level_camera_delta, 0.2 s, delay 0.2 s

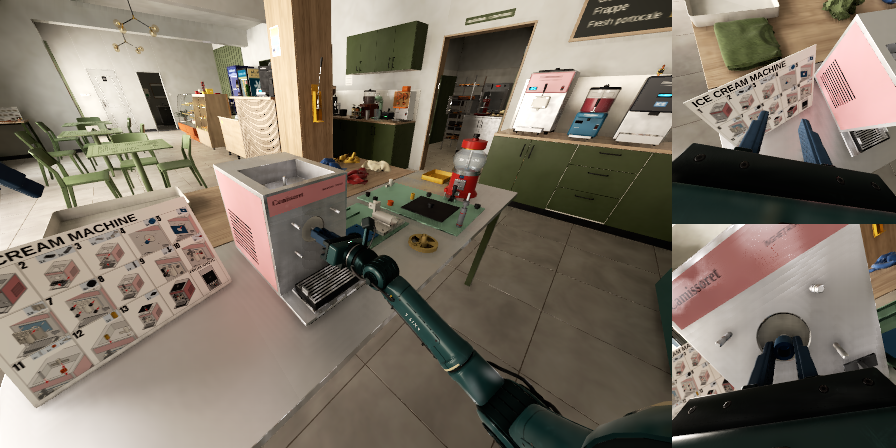R -44 331 518, -67 0 74, 71 26 65, 26. L -471 118 303, -13 77 63, 98 0 20, 43. Base. Camera 531, 0 50 86, 100 0 0

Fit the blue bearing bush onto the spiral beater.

R493500508500500500474
